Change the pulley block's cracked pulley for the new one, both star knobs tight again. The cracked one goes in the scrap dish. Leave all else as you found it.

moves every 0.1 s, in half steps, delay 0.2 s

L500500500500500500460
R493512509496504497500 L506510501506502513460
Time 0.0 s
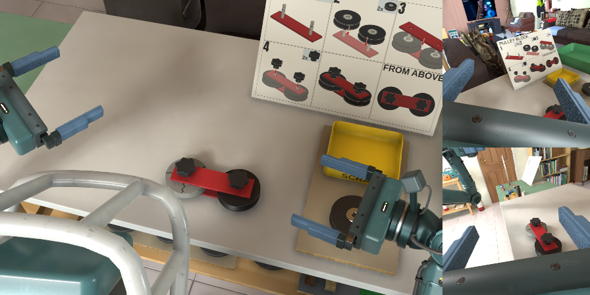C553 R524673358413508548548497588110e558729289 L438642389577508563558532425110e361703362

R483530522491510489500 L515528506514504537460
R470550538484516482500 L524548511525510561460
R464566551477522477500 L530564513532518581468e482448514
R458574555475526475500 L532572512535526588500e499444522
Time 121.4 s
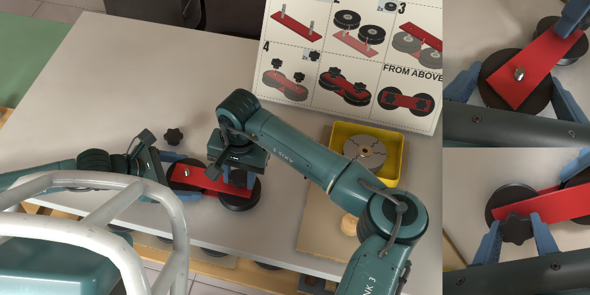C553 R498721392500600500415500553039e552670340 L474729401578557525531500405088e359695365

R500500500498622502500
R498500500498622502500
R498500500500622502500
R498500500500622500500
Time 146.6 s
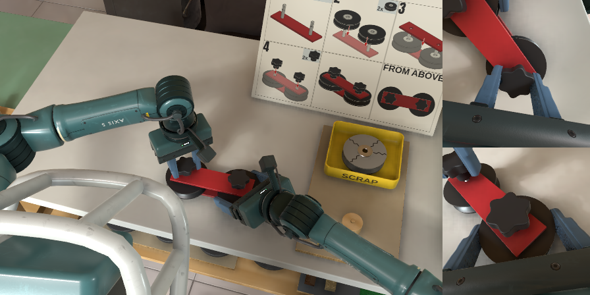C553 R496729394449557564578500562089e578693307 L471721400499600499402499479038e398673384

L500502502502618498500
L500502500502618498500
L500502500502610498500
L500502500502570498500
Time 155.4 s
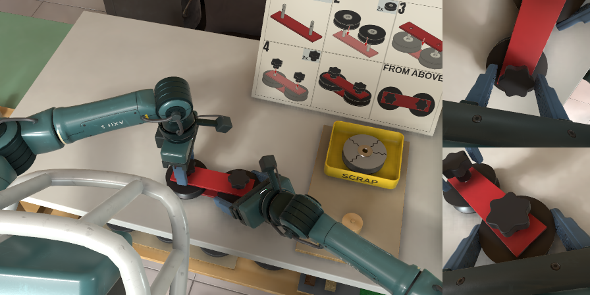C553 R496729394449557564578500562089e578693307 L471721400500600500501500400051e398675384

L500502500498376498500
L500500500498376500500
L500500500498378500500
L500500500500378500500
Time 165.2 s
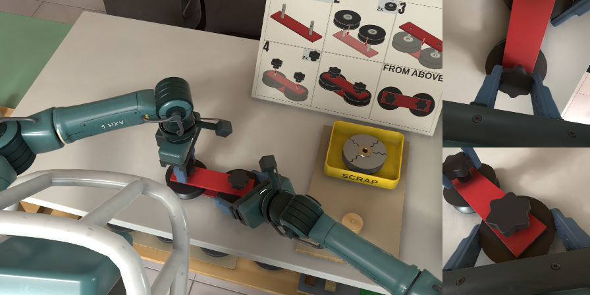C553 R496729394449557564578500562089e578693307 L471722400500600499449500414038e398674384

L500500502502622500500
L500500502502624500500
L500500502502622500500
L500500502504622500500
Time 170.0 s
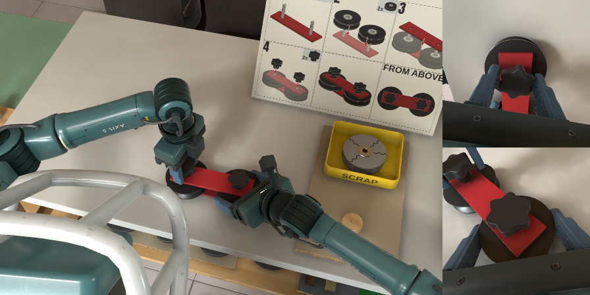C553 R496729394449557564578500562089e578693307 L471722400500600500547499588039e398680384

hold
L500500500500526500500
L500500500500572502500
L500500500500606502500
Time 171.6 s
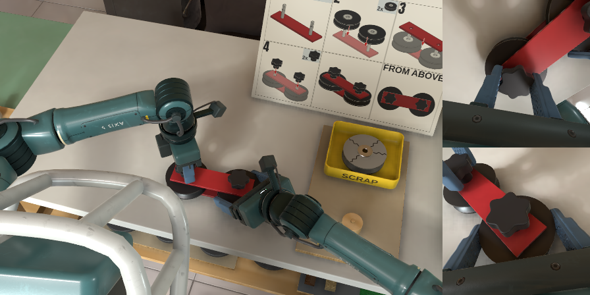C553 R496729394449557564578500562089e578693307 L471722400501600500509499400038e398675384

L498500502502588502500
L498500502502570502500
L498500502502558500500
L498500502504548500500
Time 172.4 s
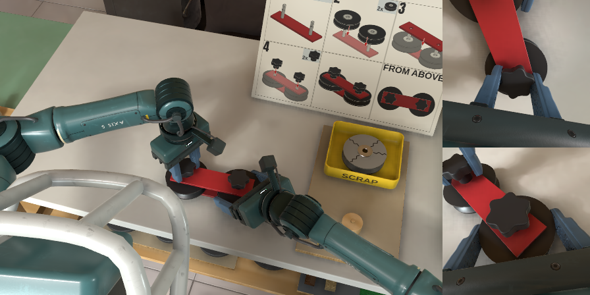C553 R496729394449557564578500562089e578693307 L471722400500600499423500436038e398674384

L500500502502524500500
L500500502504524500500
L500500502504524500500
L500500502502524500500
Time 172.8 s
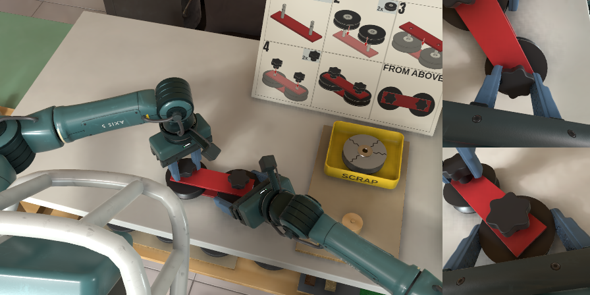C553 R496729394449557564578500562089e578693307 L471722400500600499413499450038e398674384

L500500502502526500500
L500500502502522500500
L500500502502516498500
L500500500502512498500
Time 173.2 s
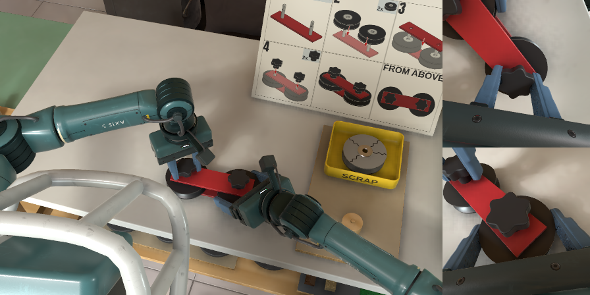C553 R496729394449557564578500562089e578693307 L471722400500600499406499465038e398674384

L500500500502510500500
L500500500502510500500
L500500500502510500500
L500500500502510500500
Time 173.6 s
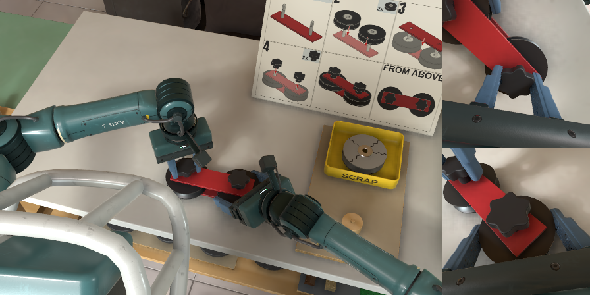C553 R496729394449557564578500562089e578693307 L471722400500600499404500471038e398673384

L500500500502510498500
L500500500502510498500
L500500500500510500500
L500500500500510500500
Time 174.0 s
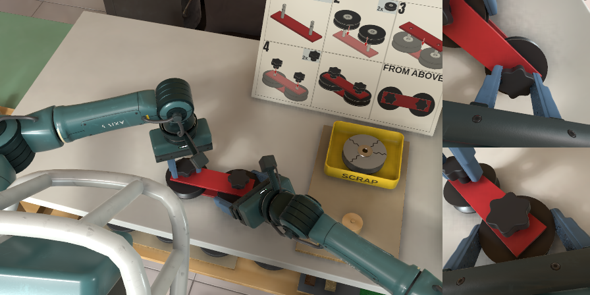C553 R496729394449557564578500562089e578693307 L471722400500600500403500477038e398673384

R500500500 L500500500500500500500
hold
hold
hold
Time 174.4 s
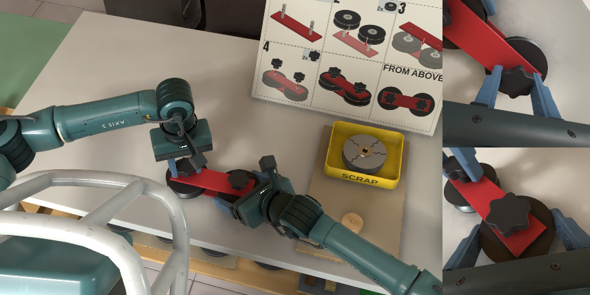C553 R496729394449557564578500562089e578693307 L471722400500600500402500478038e398673384

hold
R500500500500500500517 L500500500500498500520
hold
hold
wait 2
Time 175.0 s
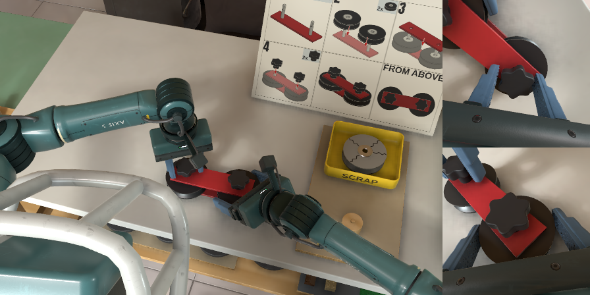C553 R496729394449557564578500562103e578693307 L471722400500600500403500478056e398673384

R505486493 L500482500
R512464484 L500456500
R529442470498504498500 L488436499503478494500
R543432459492512497504 L469434498510446483540
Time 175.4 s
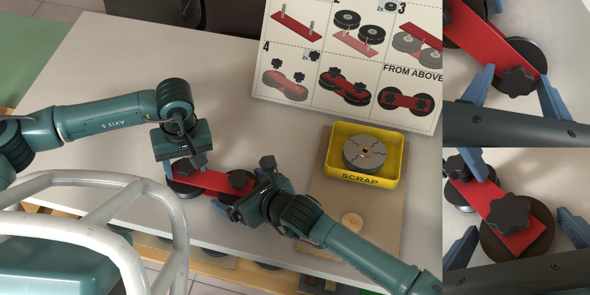C553 R497728393449558564578500562106e579691306 L471720400500600500403499478058e398671384

R557430451487520493500 L451446498513418472540
R566432448483526492500 L445464497510404465540
R572436447483528492500e524444451 L443480499505400457540
R572438447483530492500 L443482499500402454534
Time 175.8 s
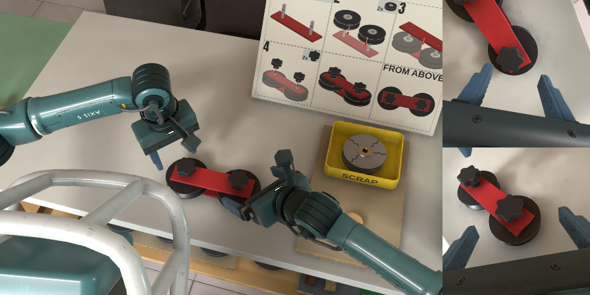C553 R506714385458563565584501554110e585682297 L464708400512599509421515440071e382669382

R565444452485528492500 L441480497494402450500
R554454459487524491500 L443480497490406447500
R537470473491516495500 L443482497485408441500
L441480497480412438500
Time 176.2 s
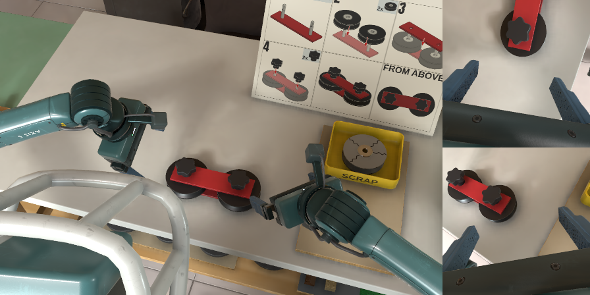C553 R520702375475572565593500536110e589673288 L452704399532591525487531406107e360673372

L447480498479424442500
L458484499480440450500
L471490497486462465500
R500500500 L488496499492484485500
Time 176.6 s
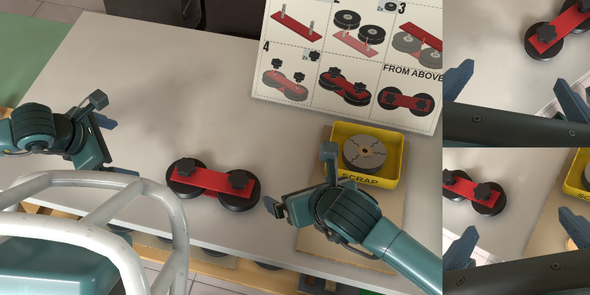C553 R524699372479574564595500531110e589672286 L441700399549578539551510415110e342674355

L498500500
hold
hold
hold
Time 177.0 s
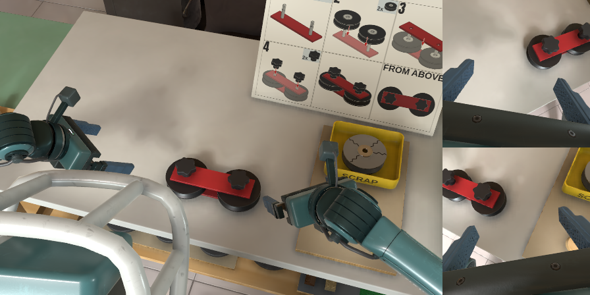C553 R524699372479574564595500531110e589672286 L439699399553574541562500421110e340674352

hold
hold
hold
hold
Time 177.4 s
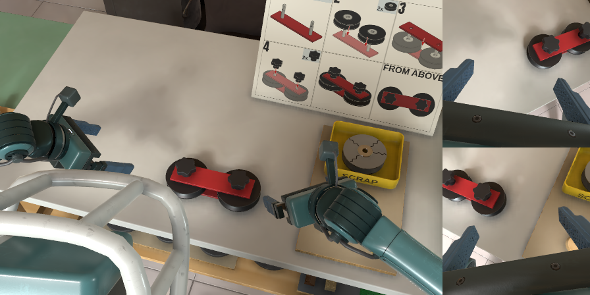C553 R524699372479574564595500531110e589672286 L439699399553574541561500421110e340674352

hold
hold
hold
hold
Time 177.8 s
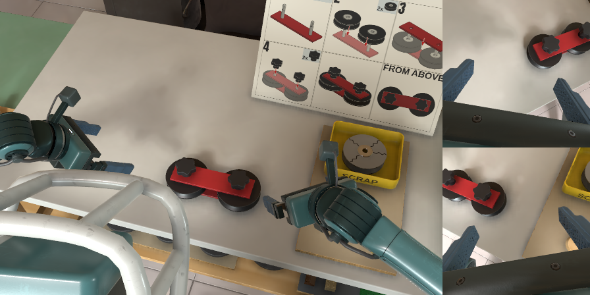C553 R524699372479574564595500531110e589672286 L439699399553575541561500421110e340674352

done
